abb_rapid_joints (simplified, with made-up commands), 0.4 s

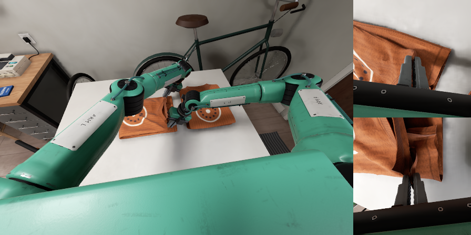R joints 73 38 -101 112 -102 46 73, 477 -31 50, -1 51 -86, 0 -86 -51, 6. L joints 76 -19 -106 25 74 -96 -132, 700 -25 51, -1 52 -86, 1 -86 -52, 4. Torso joints 669. Base. Head -9 56. Camera 127 -13 648, 55 -8 -83, -15 -99 0
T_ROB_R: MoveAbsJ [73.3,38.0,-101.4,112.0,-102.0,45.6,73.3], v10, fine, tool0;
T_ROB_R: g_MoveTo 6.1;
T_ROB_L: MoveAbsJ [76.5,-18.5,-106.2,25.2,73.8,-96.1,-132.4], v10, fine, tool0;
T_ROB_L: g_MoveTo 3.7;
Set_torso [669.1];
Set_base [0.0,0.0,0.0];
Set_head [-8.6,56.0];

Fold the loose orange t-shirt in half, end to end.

T_ROB_R: MoveAbsJ [71.5,38.5,-101.6,110.7,-102.1,43.3,71.1], v30, fine, tool0;
T_ROB_R: g_MoveTo 4.1;
T_ROB_L: MoveAbsJ [71.1,-22.1,-89.7,17.1,53.4,-97.5,-137.2], v200, fine, tool0;
T_ROB_L: g_MoveTo 0.0;
Set_torso [670.4];
Set_base [0.0,-0.2,0.0];
